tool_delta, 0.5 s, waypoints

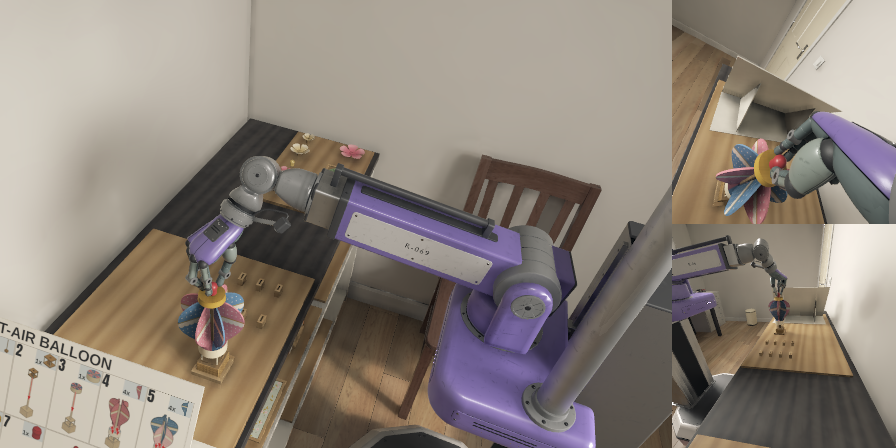R -135 752 713, -1 100 -2, -72 -2 -69, 15, tips 15 32 122, 24 62 123, 6 63 123, -8 29 64, -17 31 56. Base. Camera 1026, 8 63 78, 99 -13 0

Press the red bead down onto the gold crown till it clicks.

R500500500500500500510t500495500i500505500m500505500r499501506l500501505
